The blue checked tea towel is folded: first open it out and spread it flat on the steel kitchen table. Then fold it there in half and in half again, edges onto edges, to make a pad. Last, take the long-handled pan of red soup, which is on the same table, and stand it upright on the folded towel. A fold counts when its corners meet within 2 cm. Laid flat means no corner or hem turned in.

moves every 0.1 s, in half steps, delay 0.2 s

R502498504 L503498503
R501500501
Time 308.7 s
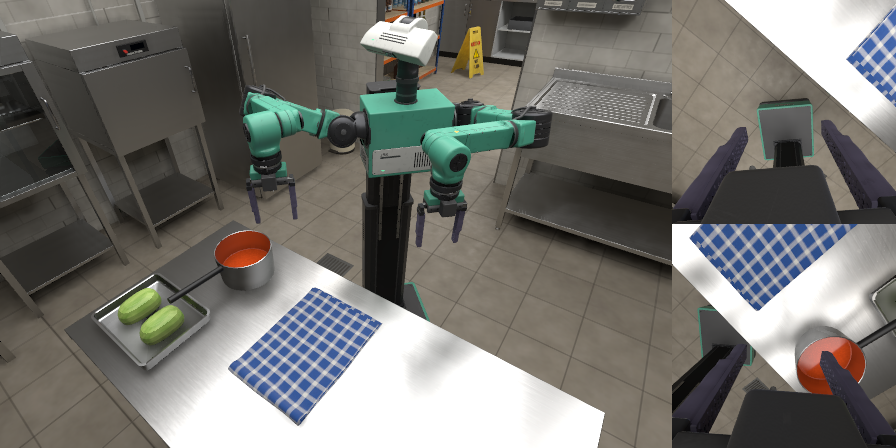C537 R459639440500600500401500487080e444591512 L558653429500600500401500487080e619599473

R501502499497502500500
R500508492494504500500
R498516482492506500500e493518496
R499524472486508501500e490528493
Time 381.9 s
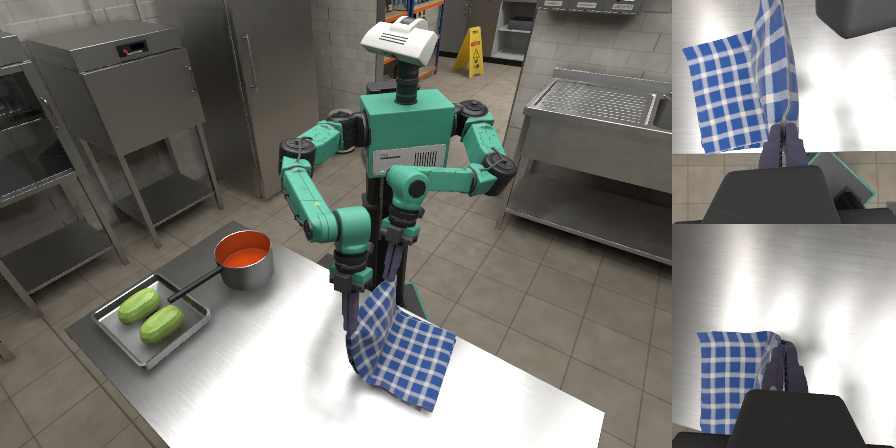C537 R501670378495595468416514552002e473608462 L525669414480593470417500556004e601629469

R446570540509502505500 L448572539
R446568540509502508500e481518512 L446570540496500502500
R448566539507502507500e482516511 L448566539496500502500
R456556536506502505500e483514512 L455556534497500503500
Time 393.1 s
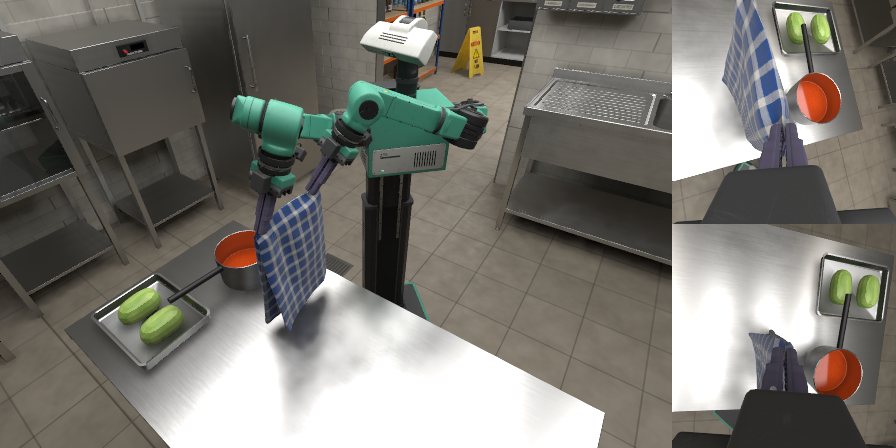C537 R457620405468594491422479559002e462590476 L481620441445583493435462565004e578597474

hold
hold
hold
hold
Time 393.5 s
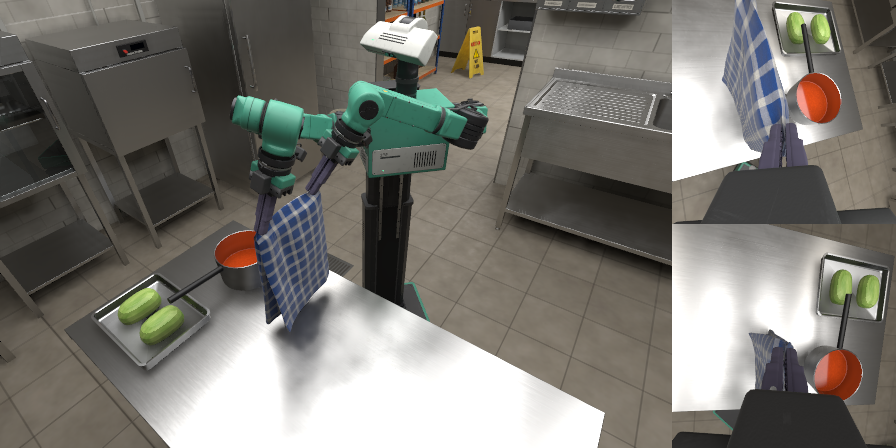C537 R457620405468594491422479559002e462590476 L481620441445583493435462565004e578597474

hold
hold
R517506494499500499500 L520506494499498499500
R536516482497500497500 L537516480496496493500
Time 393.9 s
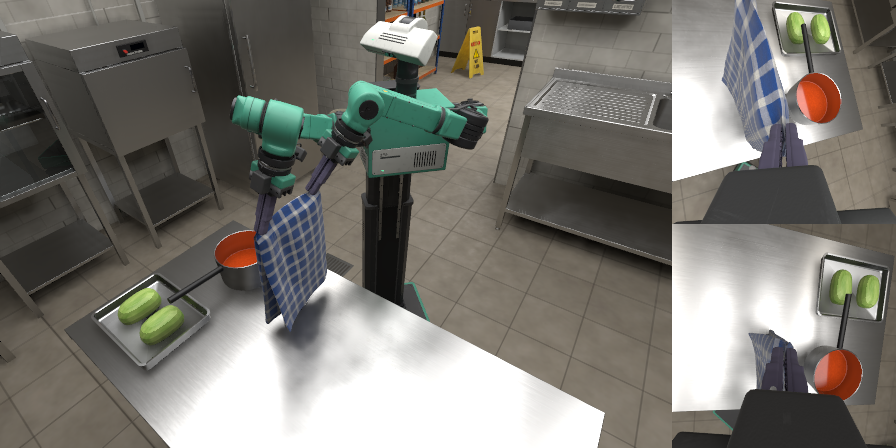C537 R457620405468594491422479559002e462590476 L481620441445583493435462565004e578597474

R562528462494498495500 L564528461492494488500
R583538449494496492500 L583540449490492485500
R593544441493496490500 L593544444488490483500e552508485
R593544441493496490500 L593544444488490481500e546502491
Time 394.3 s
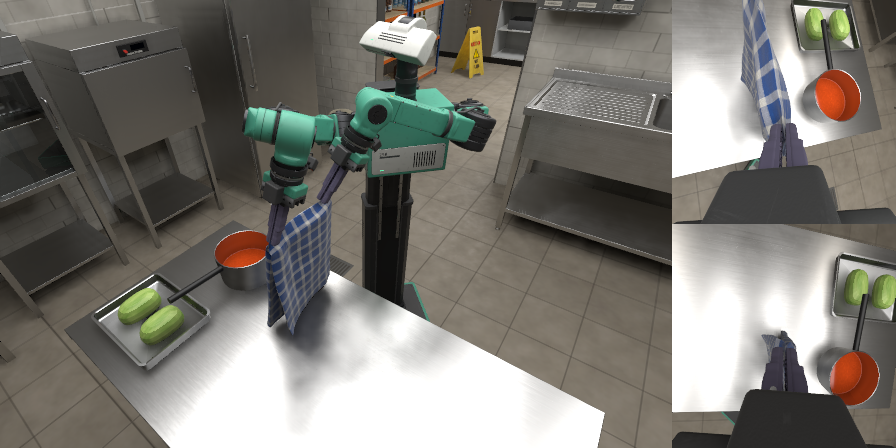C537 R466625399471595489421483559002e465591473 L491624435450586487430469565004e583599472

R583544449493496490500 L585544450489490479500
R573544456493496490500 L573546456491492481500
R562546462493498490500 L565546462491492483500
R555546467491498492500 L558546467491492483500
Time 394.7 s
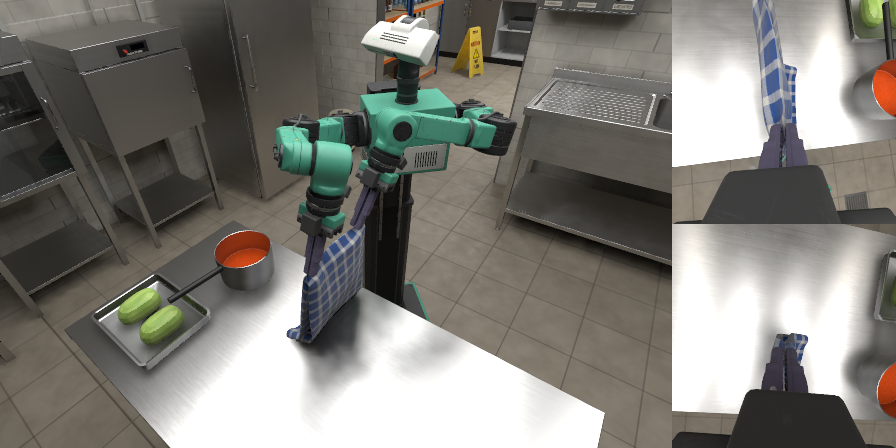C537 R485635386478596484419491558002e477594464 L509635422463590477422484561004e594600470

R553544470490496493500 L553546470494494486500
R547540473491498495500 L546542474494494489500
R536530482493498496500 L536530482494496492500
R522518491494498497500 L524520489496498496500
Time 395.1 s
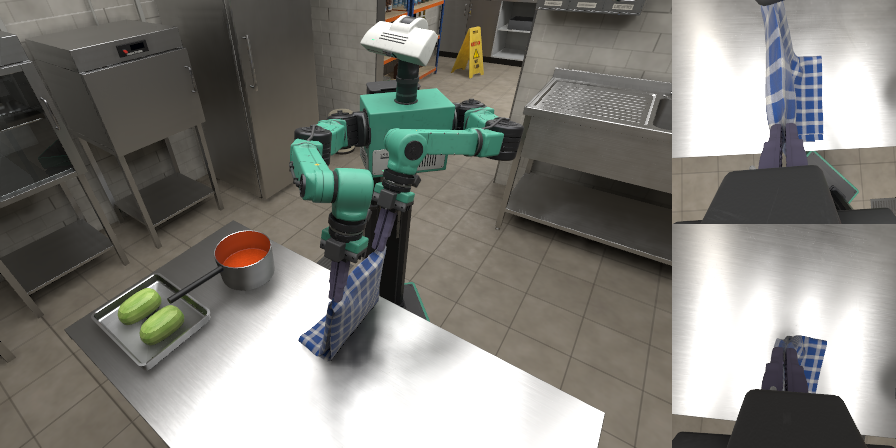C537 R495645379483596479418498557002e484599460 L520644415474592471419495558003e600604469

R510508498 L511508497
hold
R502498504499500499500
hold
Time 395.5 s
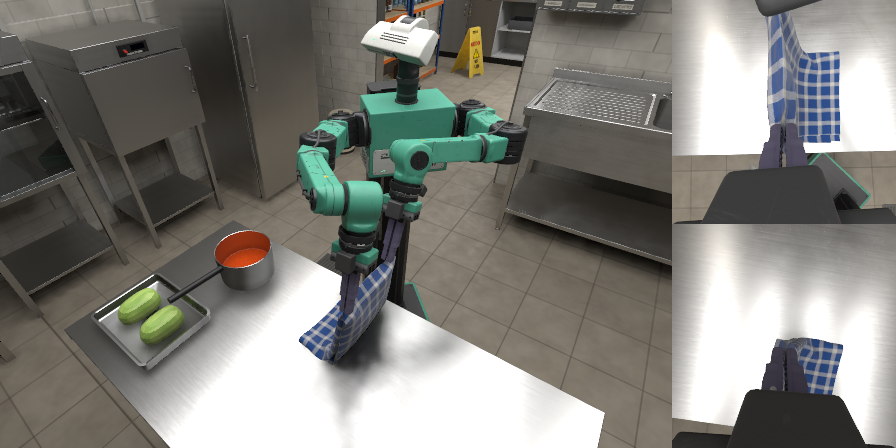C537 R501650375485596476417501556002e487602458 L525649411477592468418499557003e603606468

hold
hold
hold
hold
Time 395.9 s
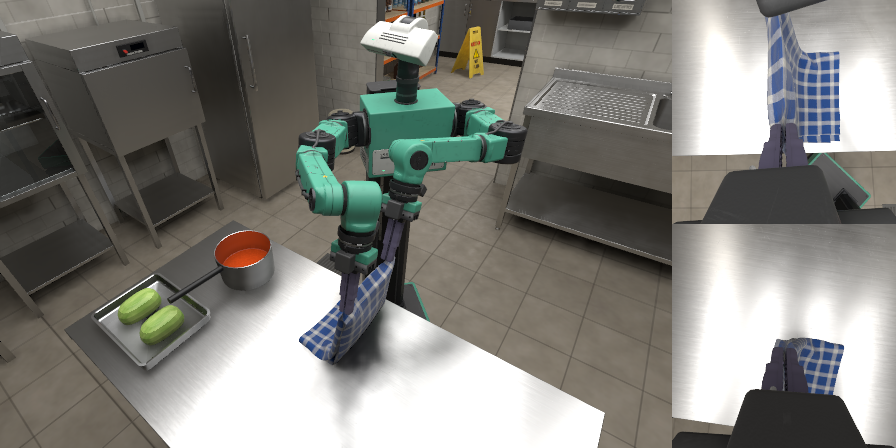C537 R501650375486596475417502556002e486602458 L525649411477592468418499557003e603606468

hold
hold
R504490504497500497500 L506490503498498496500
R509480503494500495500 L510480501497498494500
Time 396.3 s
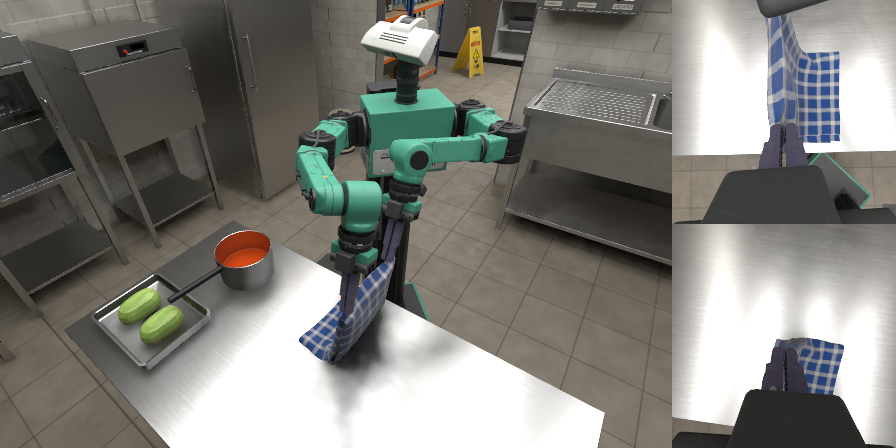C537 R501650375486596475417502556002e486602458 L525649411477592468418499557003e603606468

R514464499491500489500 L514466497494500495500
R521450495488500483500 L522452494491500492500
R531440490485500478500 L531438490490500488500e495464509
R538434486482500475500 L538434486488500483500e495462512
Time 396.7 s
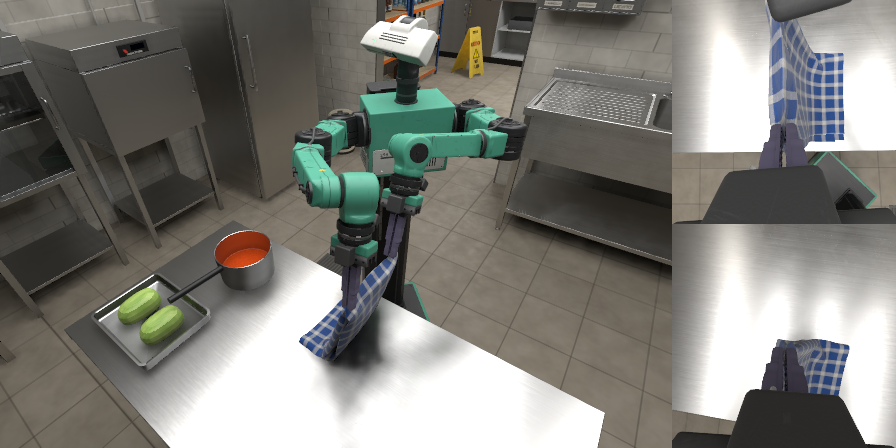C537 R503645374492595471417510556002e484601459 L527644410481592465417504556003e602604469

R543438480479500470500 L543440480485500481500e493466510
R549448474476500467500 L549448474482500475500
R555462470473500461500 L555458470479500470500
R560468465473500459500 L560466465479500467500
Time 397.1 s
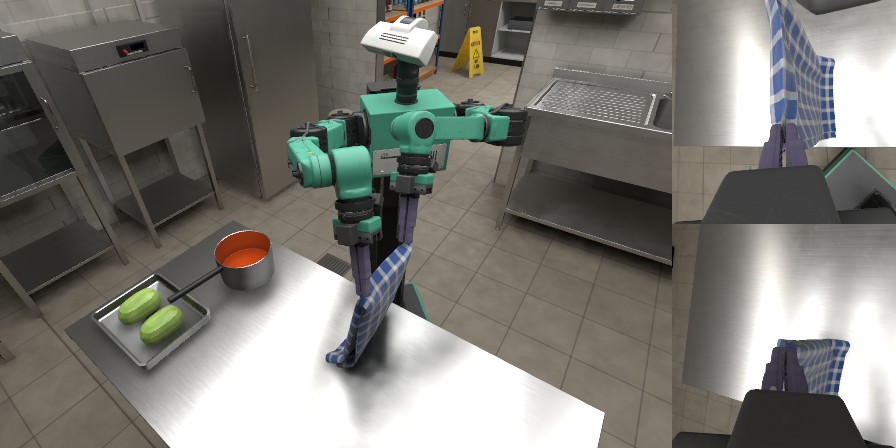C537 R511632370510590458422534553002e482598461 L535631406492589456419520555003e602596471

R561472464472500457500e480522501 L561472464478500465500
R562474462470500459500 L561476464475500466500
R558480467472500460500 L560480465478500468500
R555482470475500463500 L555484470481498471500
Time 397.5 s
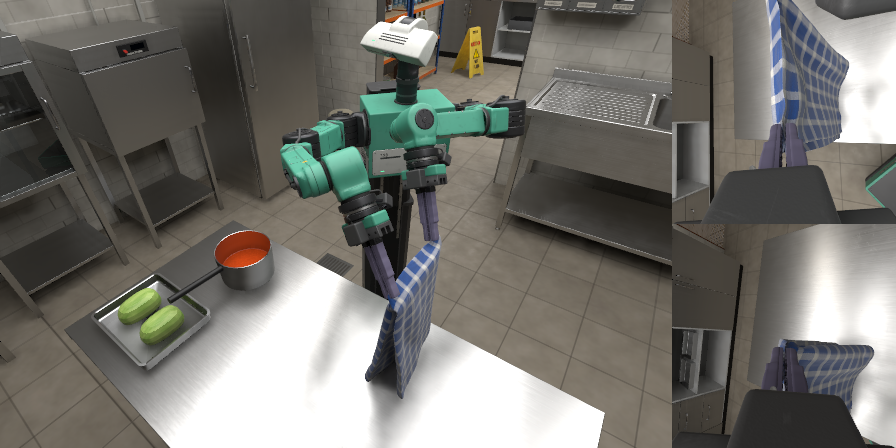C537 R522626363532576444434561545002e478602461 L546625399510582444426544551003e601592472

R548488471478500468500 L550488473482498475500
R546492474479500472500 L546492474485500478500
R546496474481500474500 L546496474487500479500e510498501
R544496476481500474500 L544498476487500482500
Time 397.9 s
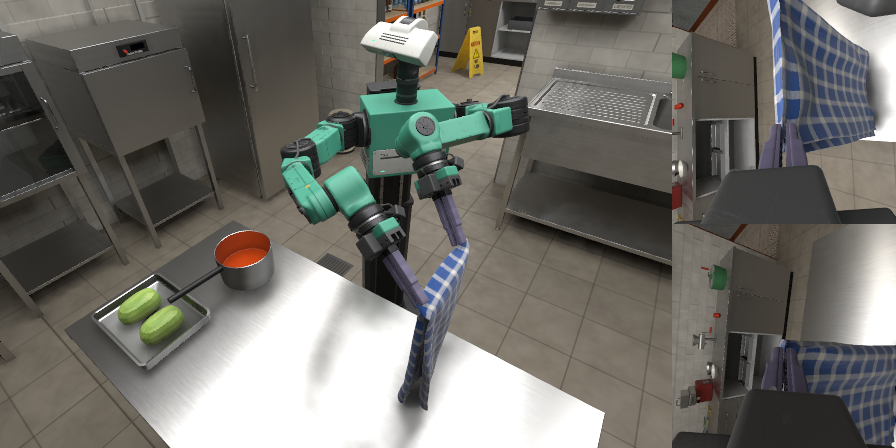C537 R534622354551551431456585530002e476609461 L558622390528567432439568541003e603591473

R537498480482500475500 L539496479488500483500
R531498485485500478500 L532498483490500485500
R522496491490502485500 L522498491491500489500
R514498497493502490500 L514498497496500493500
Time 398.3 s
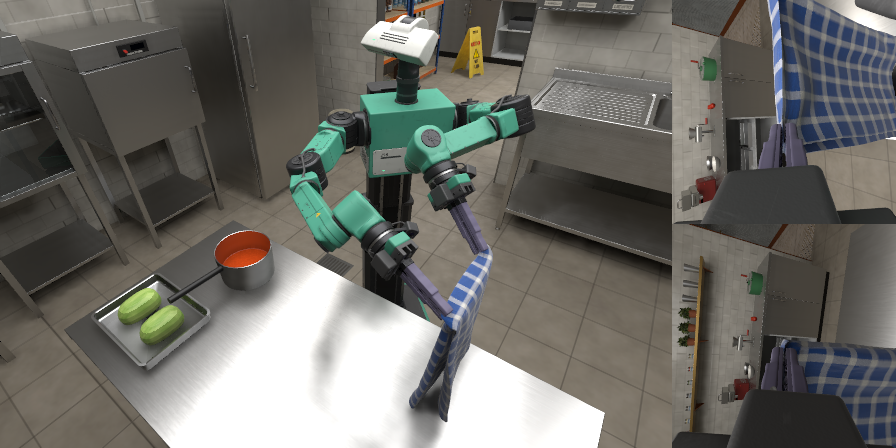C537 R543622348559532425473594519002e479617459 L567621385537556426449579535003e605591473

R507498501
L503498503499500499500
hold
hold
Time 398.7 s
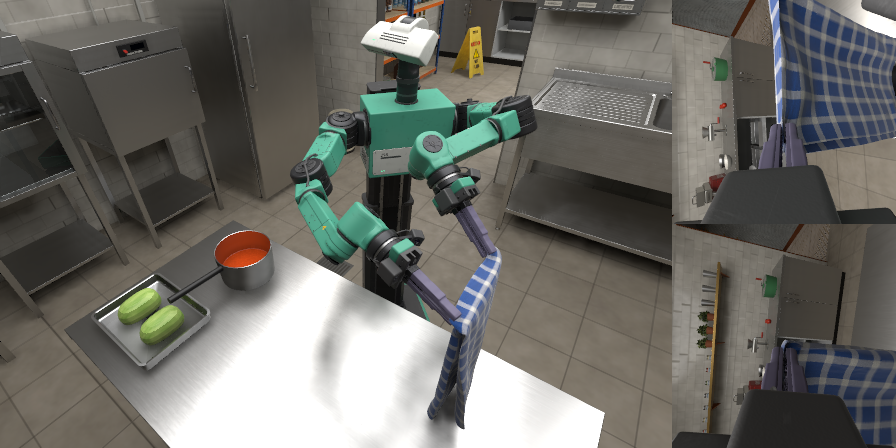C537 R545622347560525424479597515002e482621458 L569621383539553424453582532003e606591473

hold
hold
R503496506
hold
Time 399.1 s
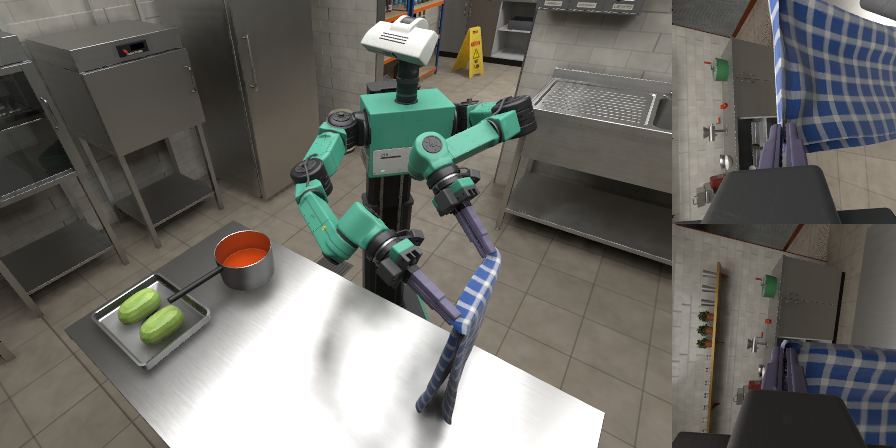C537 R545622347560525424479597515002e482621458 L569622383539552424453582532003e606592473

hold
hold
hold
hold
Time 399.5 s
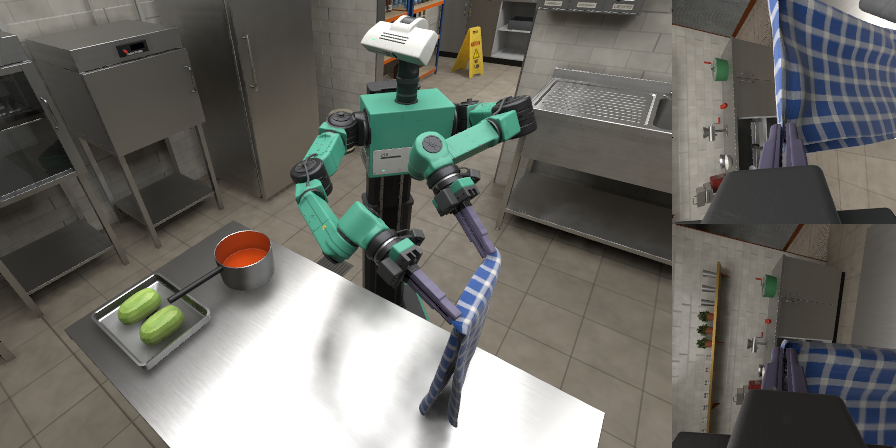C537 R545622347560525424478597515002e482621458 L569622383539552424453582532003e606592473

hold
hold
hold
hold
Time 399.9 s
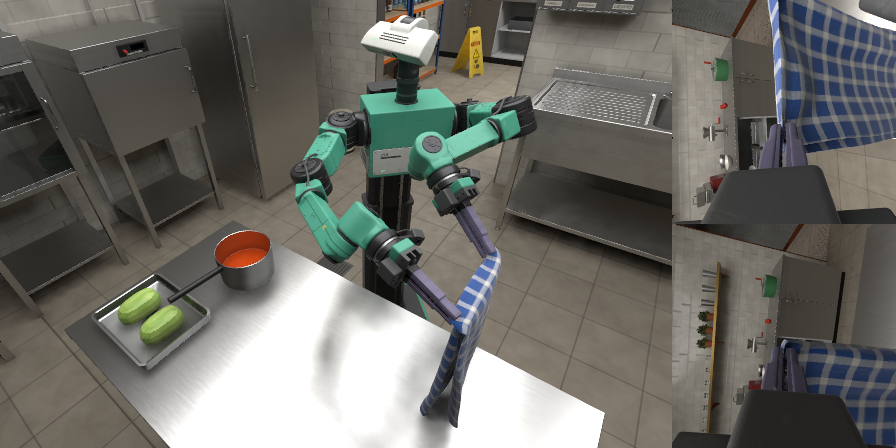C537 R545622347560525424478597515002e482621458 L569622383539552424453582532003e606592473

hold
hold
hold
hold
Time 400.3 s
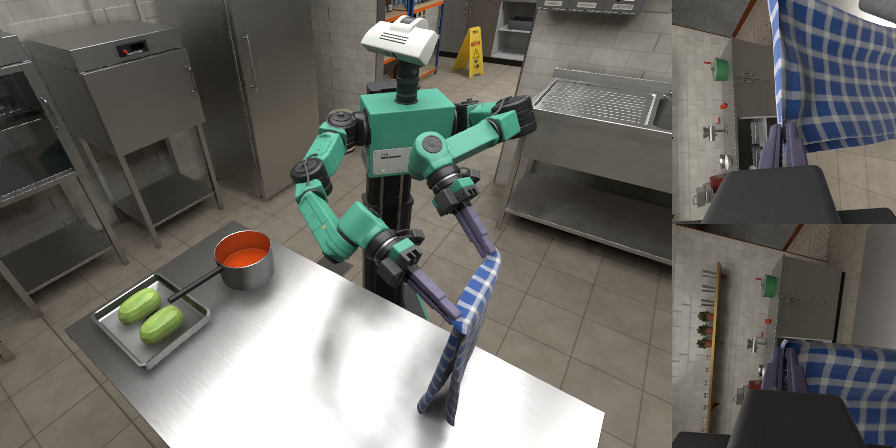C537 R545622347560525424478597515002e482621458 L569622383539552424453582532003e606592473

hold
hold
hold
hold
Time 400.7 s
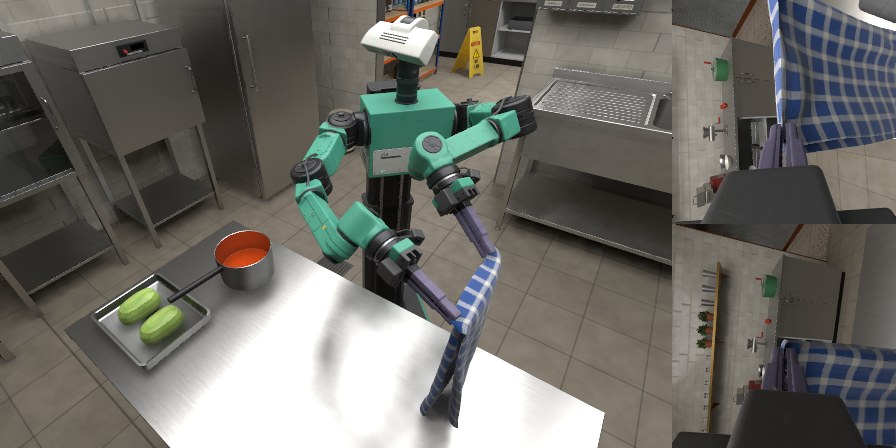C537 R545622347560525424478597515002e482621458 L569622383539552424453582532003e606592473

hold
hold
hold
R499498507 L500498506
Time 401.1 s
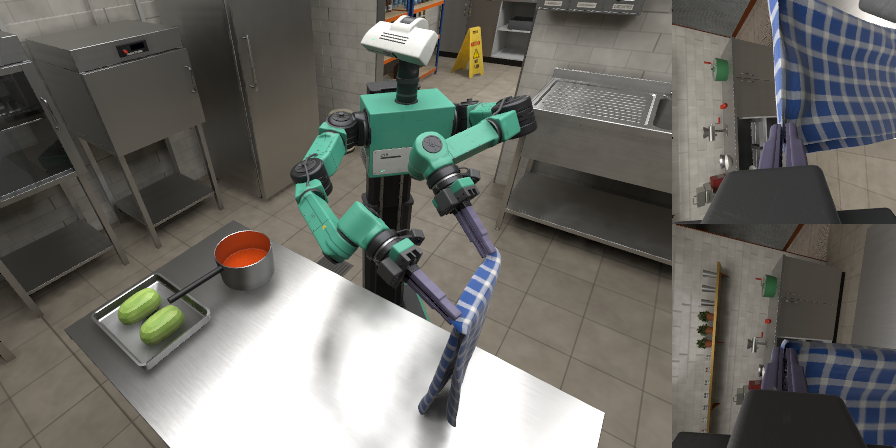C537 R545622347560525424478597515002e482621458 L569622383539552424453582532003e606592473

R486506515 L488506513
R470516527 L470516527501500501500
R445530542 L445530542
R423540554 L423542554503500503500
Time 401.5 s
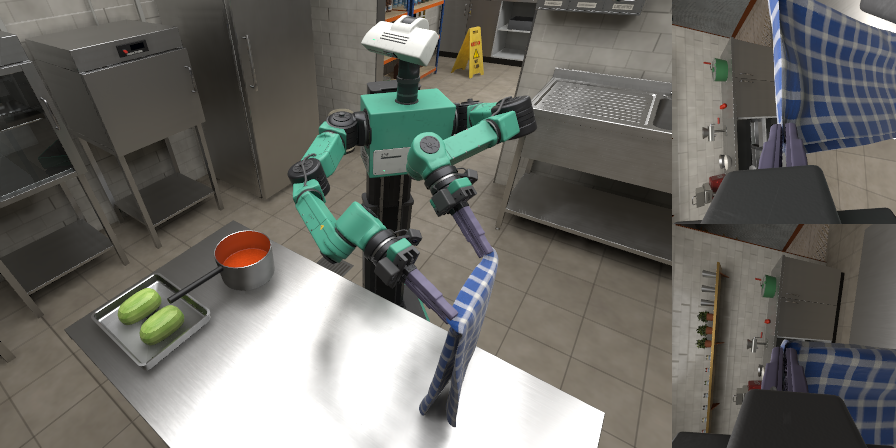C537 R543623348560525424478597515002e480622459 L567623384539552424452582532003e606592473

R412546563 L413548561502498504500e447514495
R412546563 L413548561503500506500e445514498
R421548558501498501500 L423548557506500508500e449518499
R433548552502498504500 L433548552509500514500
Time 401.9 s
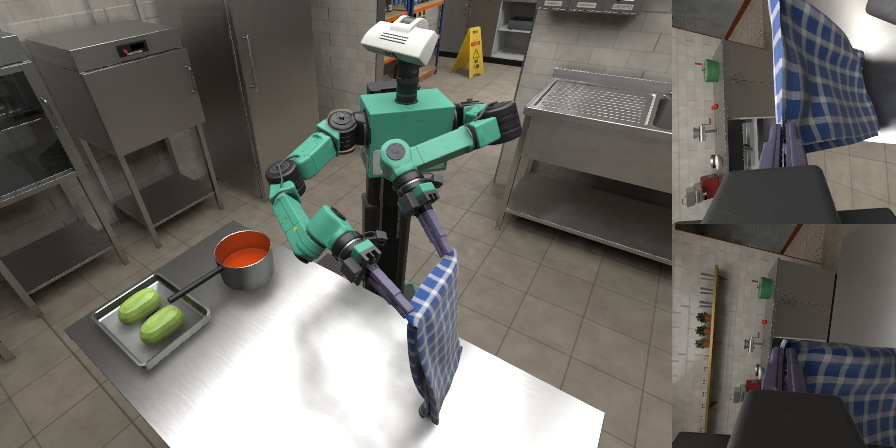C537 R526633359559525423479597515002e463628469 L551632396538555425450580533003e598594471

R441546546503500506500 L441546546512500519500
R445546542506500508500 L445546542516500523500
R450546539507500510500 L449546537518500525500
R456544533506500511500 L456542533516500523500
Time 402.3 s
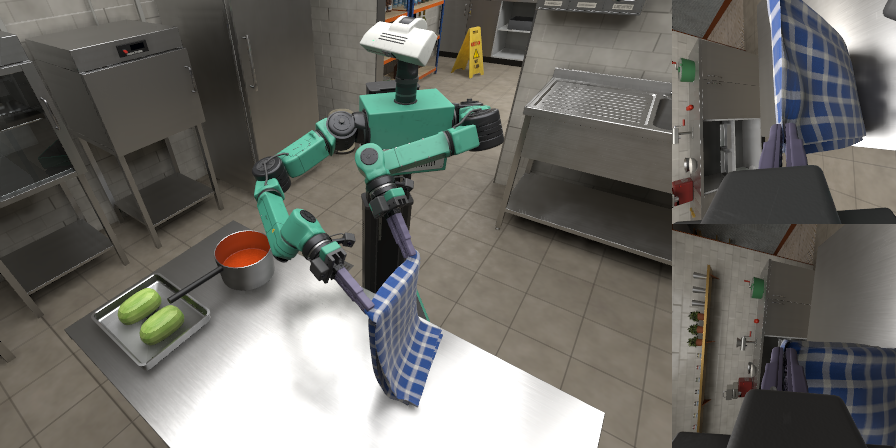C537 R511643370559528424476595517002e452632482 L535643406531564430442571539003e589598471

R467532524505498510500 L468532525512500519500
R481520518504498507500 L481520518508500515500
R490508510 L493510510
R500502506501500501500 L500502506503500503500
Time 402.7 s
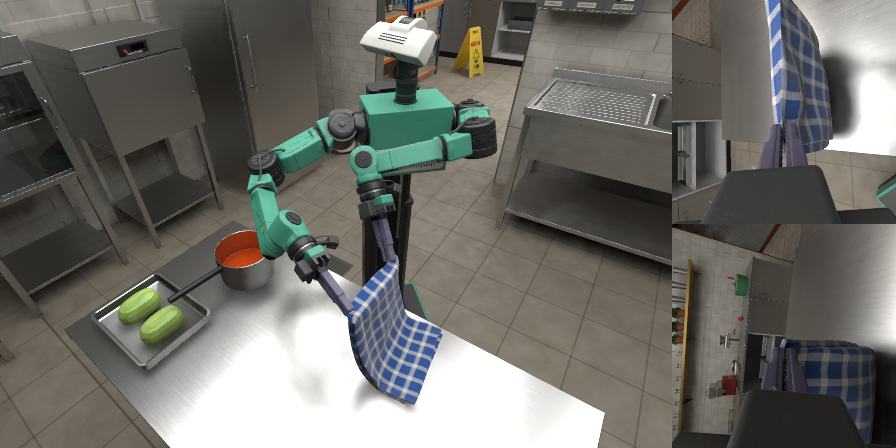C537 R502652376557536426469593521002e447631490 L526651412520575437432557546003e586603470

hold
hold
hold
hold
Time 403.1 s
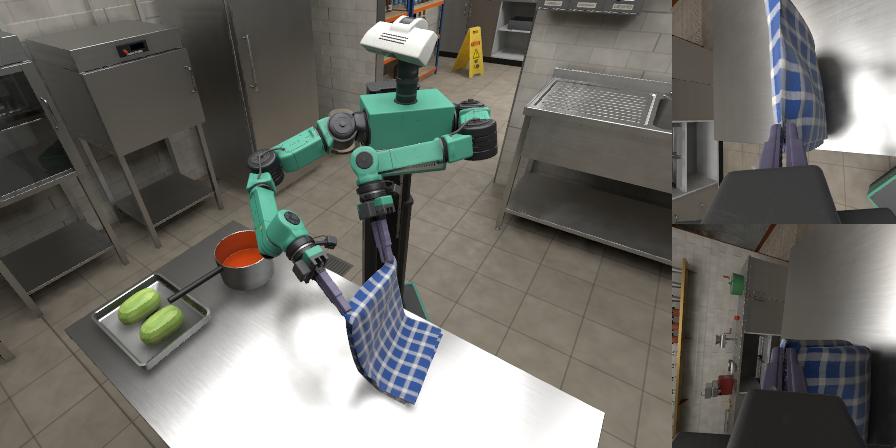C537 R502653377557537427468592522002e447630490 L526652413519577439431555547003e587604470

hold
hold
hold
hold
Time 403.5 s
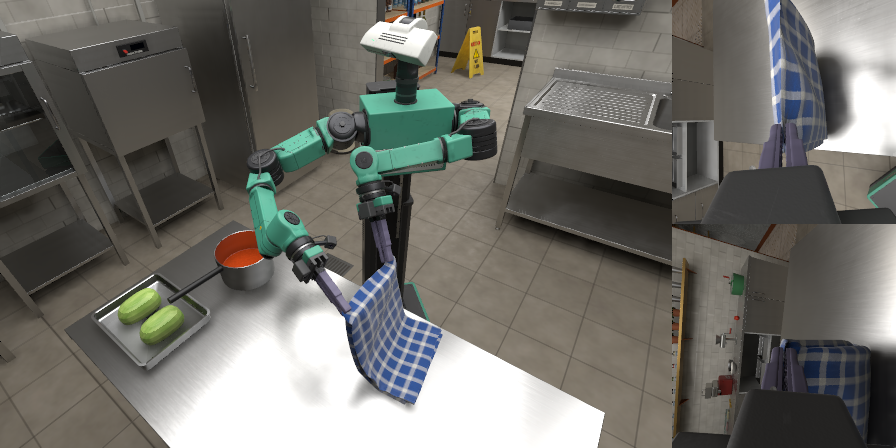C537 R501653377557537427468592522002e447630490 L526652413519577439431555547003e587604470

hold
R510490498499500499500 L510490498499502499500
R519480491497500497500 L519480491496502496500
R533466482496502493500 L533468482493500490500
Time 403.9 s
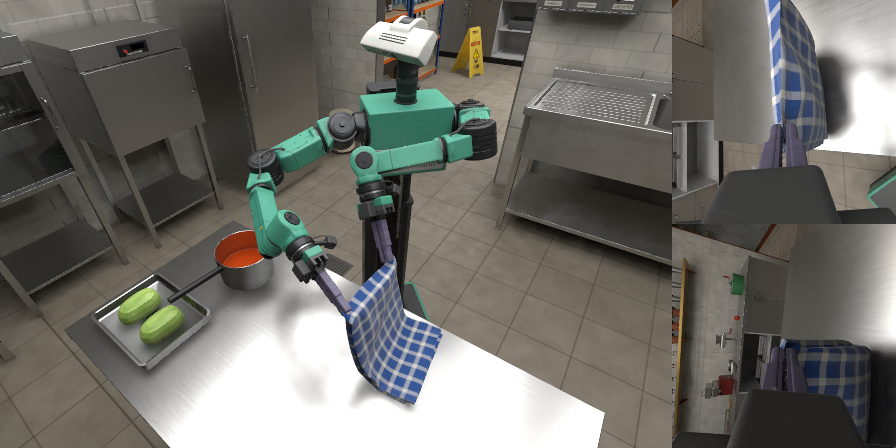C537 R502653376557537426468592522002e447630490 L526652413519577438431555547003e587604470

R543456474494502489500 L544458476491498486500
R547454473491500489500 L550454473490498485500e512472505
R547454473493500490500 L547456473490500485500e513476504
R546454474493500490500 L546456474490500485500e513482504
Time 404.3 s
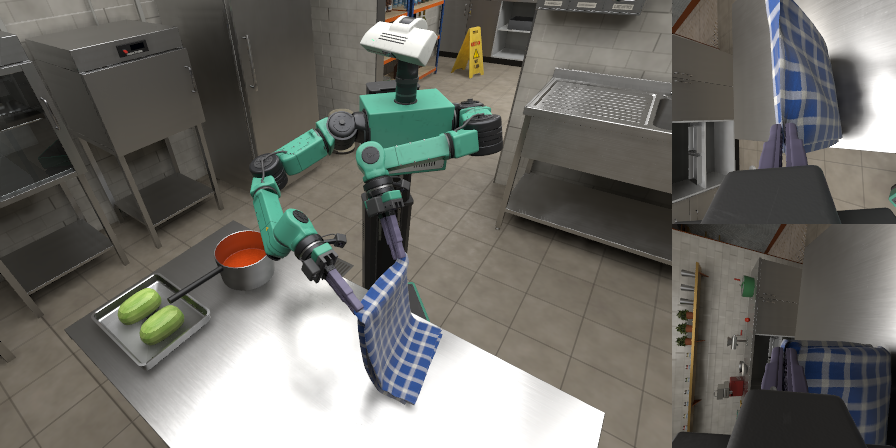C537 R509646371558531425473595519002e450631486 L533645408525571434435562544003e589601470

R540458477493500490500 L540460477490500485500
R517468494494500492500 L517470494494500492500
R492478512 L493478510501500501500
R481488518497500497500 L481488518503500506500
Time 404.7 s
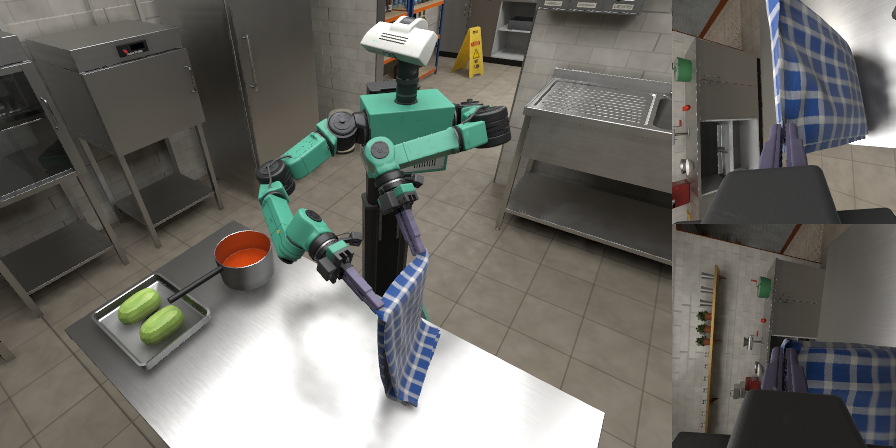C537 R517638366560524424479597514002e455632479 L541637402531564430442571540003e592596471

R484494515 L482494516
R493498510 L493498510501500501500
R502498504
hold
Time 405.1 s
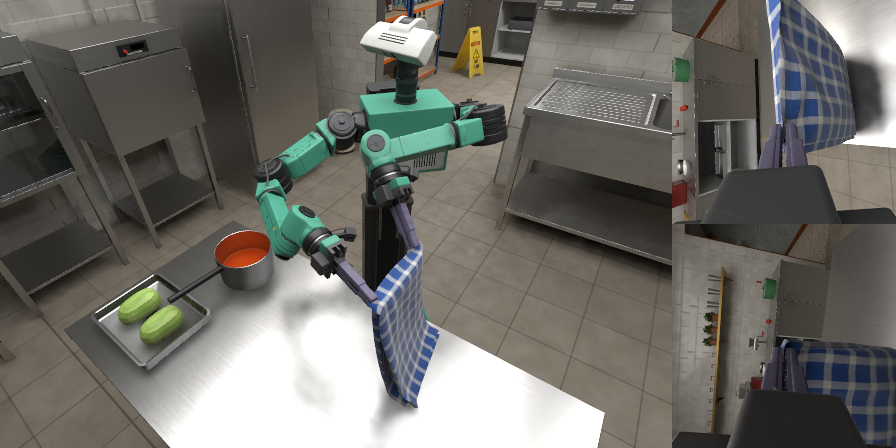C537 R514635368561521424482598512002e453633481 L538634404530565430441570540003e591596472

hold
hold
hold
hold
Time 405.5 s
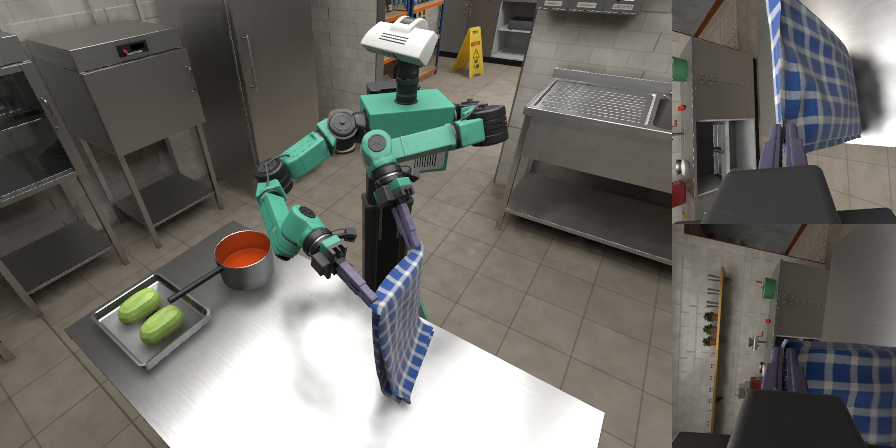C537 R514635368561521424482597513002e453633482 L539635404530566431441569541003e591596472

hold
hold
hold
hold
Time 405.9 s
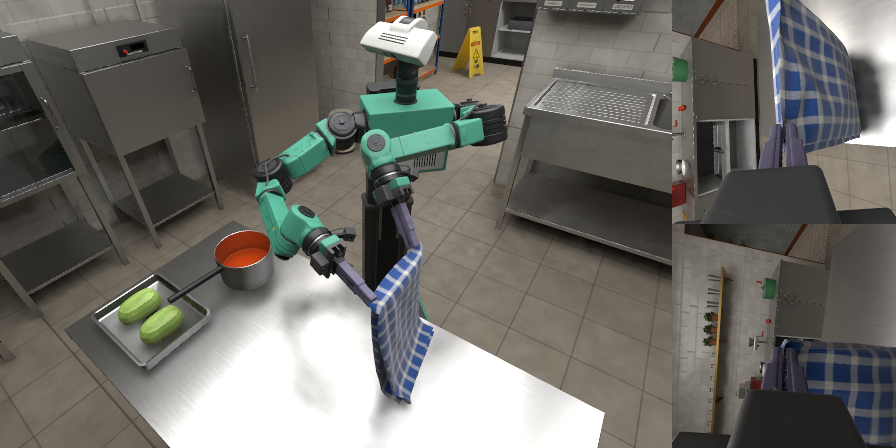C537 R514635368561521424482598512002e453633482 L538635404530566431441570541003e591596472

hold
hold
hold
R502492504 L502496504
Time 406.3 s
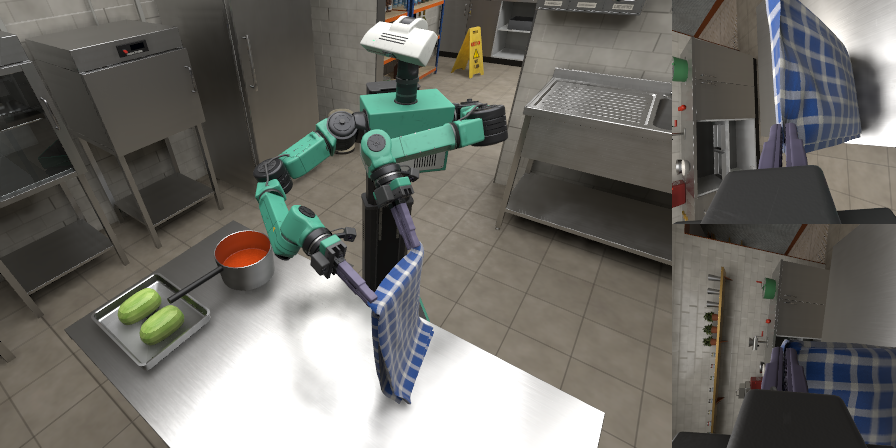C537 R514635368561521424482598512002e453633482 L538635404530566431441570541003e591596472

R497488506499500499500 L500494503
R495480509496500496500 L499490504
R493474510496500493500 L497486509
R493476507 L499488507
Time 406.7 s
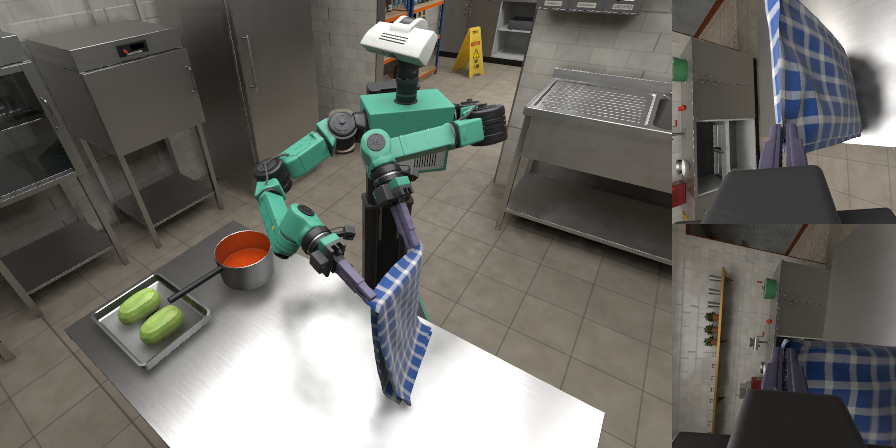C537 R513634368561521423482598512002e453632482 L538634404530566431441570541003e591595472

R497484506497500497500 L500492506
R500490503 L503494503
hold
L503498503
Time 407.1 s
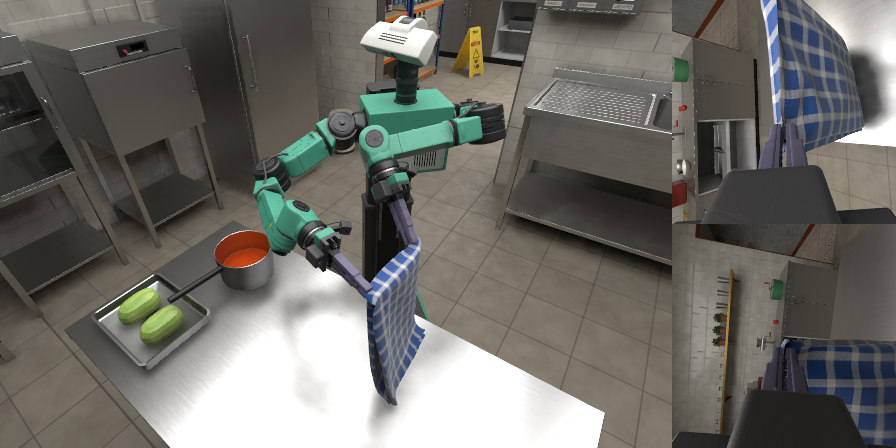C537 R512630369562517423485598510002e452632483 L537632405530566431441570541003e590595472

R502498504
hold
hold
hold
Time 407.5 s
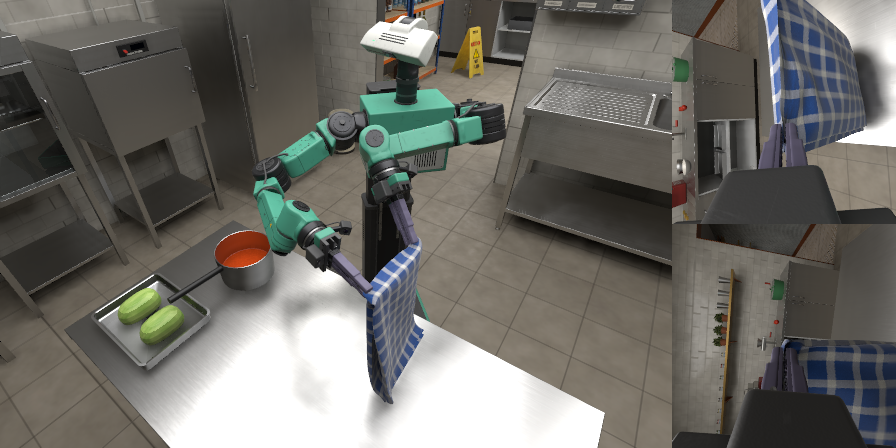C537 R512630369562517423485598510002e452633483 L537632405530566431441570541003e590595472

hold
hold
hold
hold
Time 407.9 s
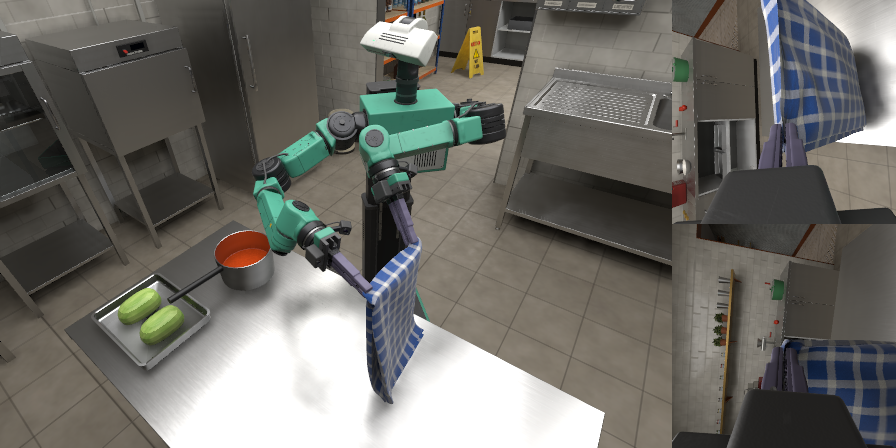C537 R512630369562517423485598510002e452633483 L537632405530566431441570541003e590595472

hold
R499498507499500499500 L497502506
R493500510497500497500 L493508510500500503500
R485502513497500494500 L486516515503500506500
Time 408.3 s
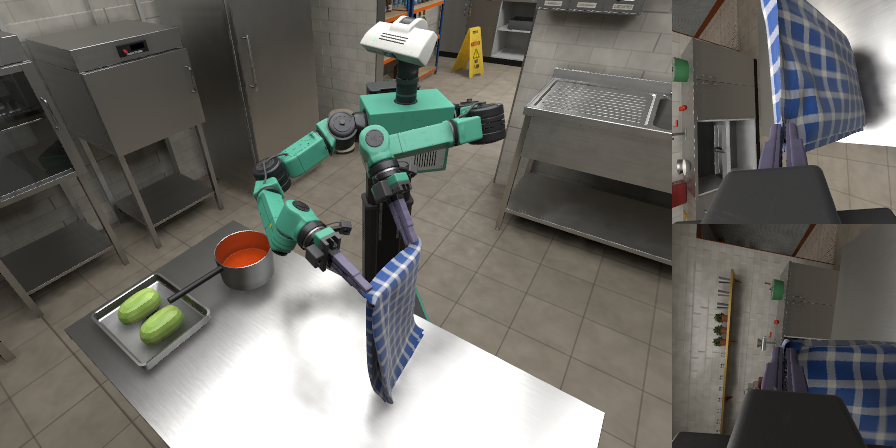C537 R512630369562517423485598510002e452633483 L537632405530566431441570541003e590595472

R479506516496500493500 L479522519504500507500
R477510519496502493500 L475526521504500507500
R475514521e498526523 L475526521504500507500
R477520519500500503500e499520518 L478526521506500508500
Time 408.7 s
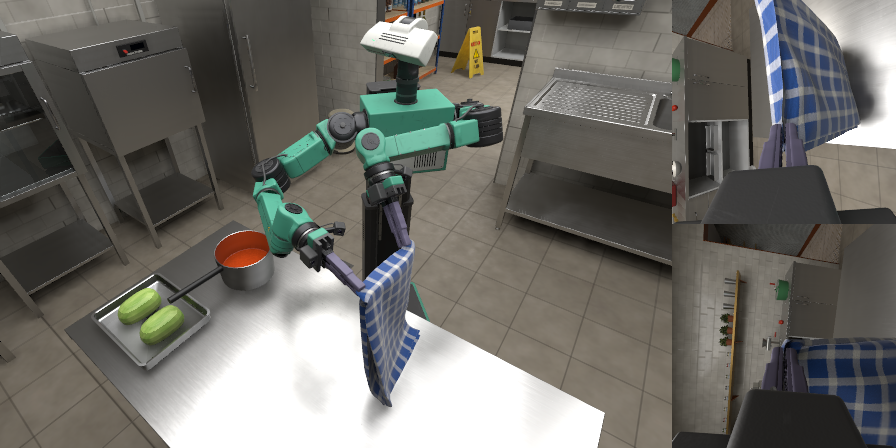C537 R509631372562513423489599508002e450635487 L534636407528568432438567542003e588596472

R479526519503500506500e496512516 L479526519507500510500
R481528518506500508500e495506514 L481524518506500511500
R482528516506500508500e498506511 L481520518505500510500
R485522513504500507500e499506507 L486516515504500507500
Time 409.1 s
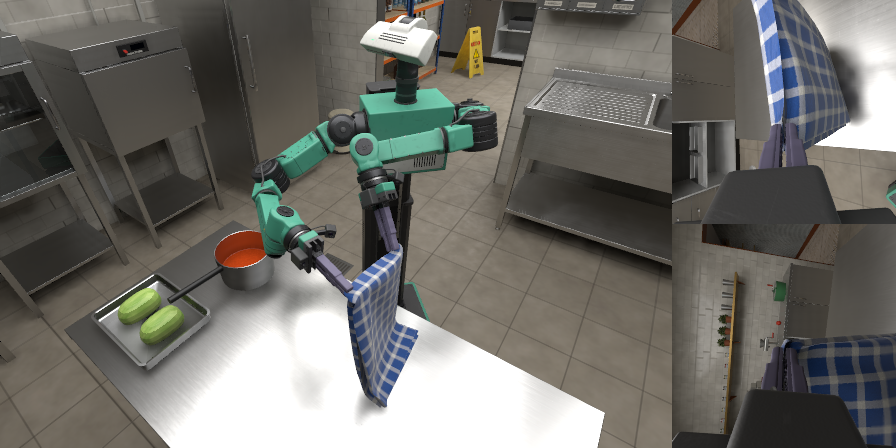C537 R502637376561515422488599509002e449639492 L528642411523573435434560545003e586599471

R490512510e500506503 L493510510504500504500
R497504506e500502500 L497504506
Re503502497
L502498504
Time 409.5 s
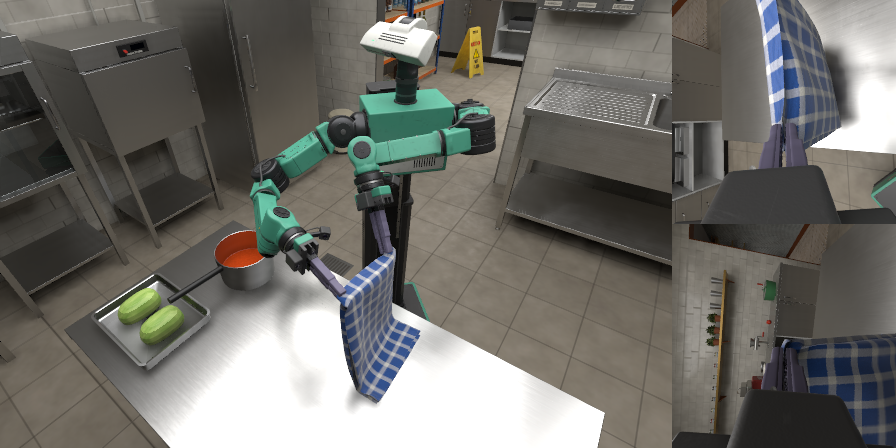C537 R499641378561519423483598512002e448640494 L525646413520576438432556547003e585601471

hold
hold
hold
hold
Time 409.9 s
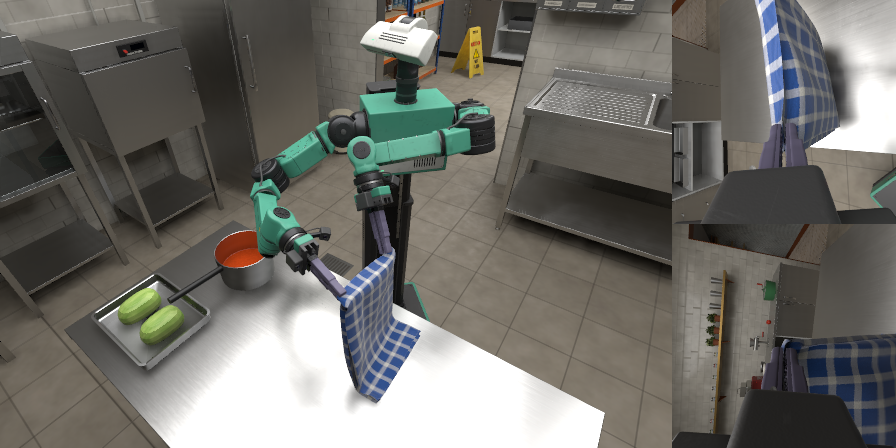C537 R500642378561519423483598512002e448640495 L525646413520576438432556547003e585601471

hold
hold
hold
hold
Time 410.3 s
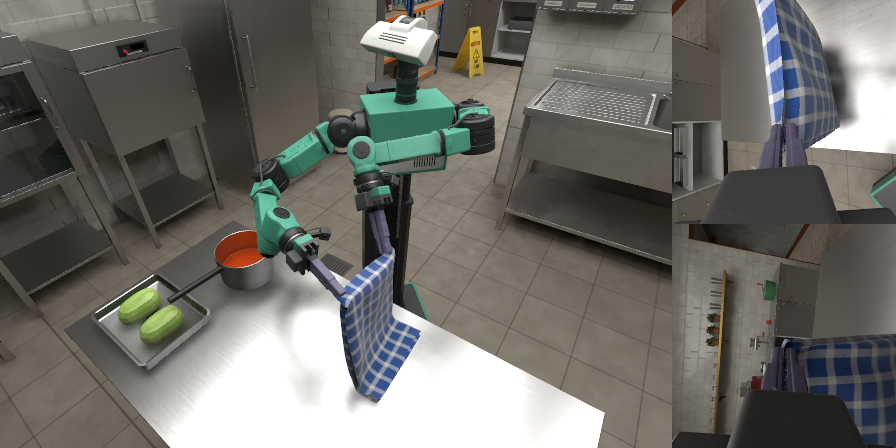C537 R499642378561519423483598512002e448640495 L525646413520576438432556547003e585601471

R495508509503500506500 L496506507502500504500
R486524515508500512500 L486516515504500507500
R474546522513500521500 L471532525509500514500
R461566530518500528500 L459546533512500519500
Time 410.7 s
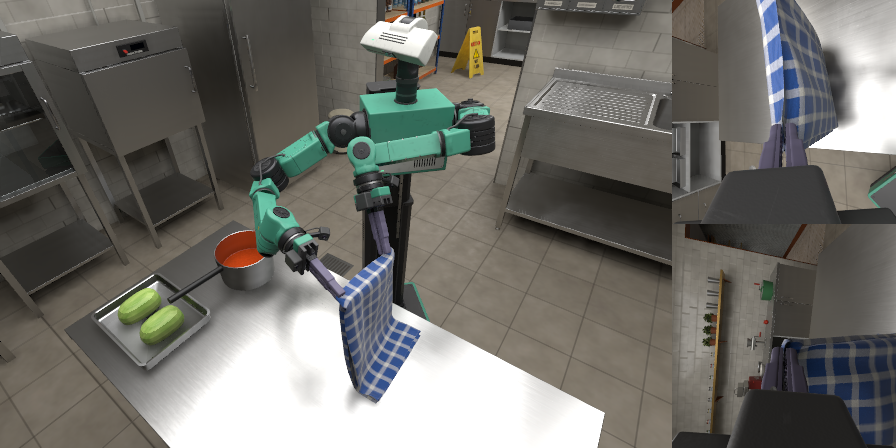C537 R499642378560521423482598512002e448639495 L524646414519576438431555547003e585601471

R453576536522500532500 L449556537515500525500
R449580540524500536500 L446564540518502530500e494536495
R445580542525500537500 L445572542521502536500e508538494
R444578543527500539500 L444576543523502540500
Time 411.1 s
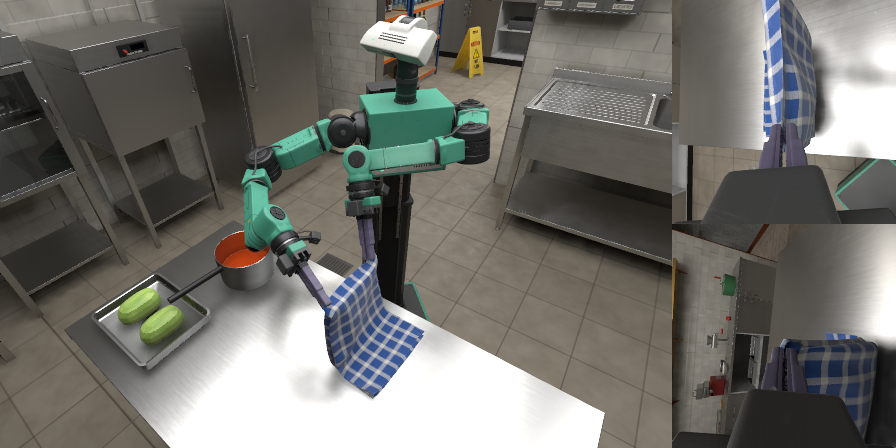C537 R490658384553544428462589526002e444631498 L514658421506584446424539552003e583607471

R444578543527500539500 L442578542523502543500
R442574542525500537500 L445576539521500542500
R448570539524500533500 L450570539520500535500
R453566536521500530500 L455566534518502528500
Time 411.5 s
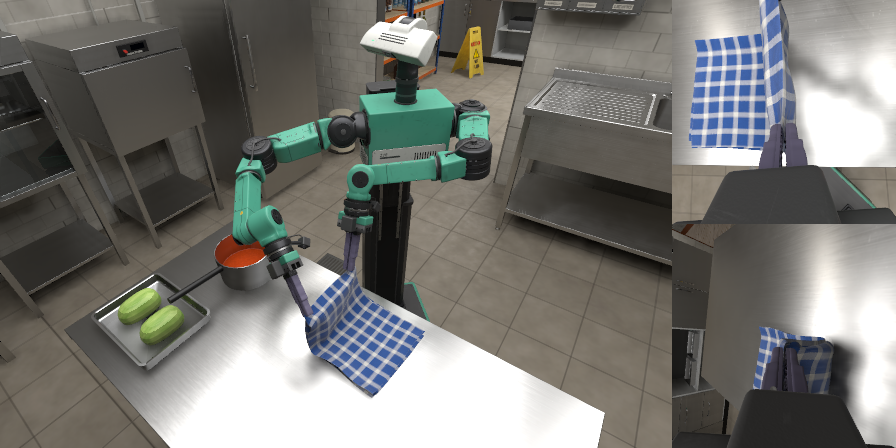C537 R477675393537570439439568541002e442625500 L501675429480590461417506556003e586617469

R457564534519500529500 L459564530515500522500
R460558531519500529500 L461560530513500521500
R468546525515500522500 L468550525509500517500
R475536521511500518500 L475538521506500514500e489522509
